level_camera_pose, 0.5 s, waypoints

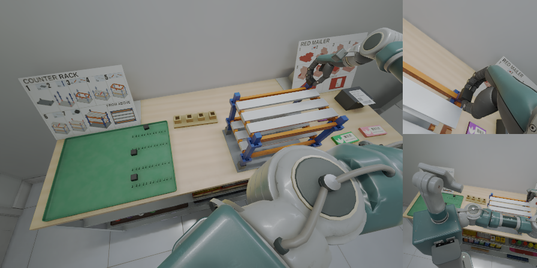R 459 426 541, -1 100 1, -22 -1 98, 22, tips 15 28 124, 23 65 126, 6 65 125, -10 43 56, -22 41 51. Base. Head -41 57. Camera 1567, 0 84 54, 100 0 0
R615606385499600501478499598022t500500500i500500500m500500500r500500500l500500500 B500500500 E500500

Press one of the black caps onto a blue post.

R614611385499600501478499598005t504535486i498482494m499485493 E501500
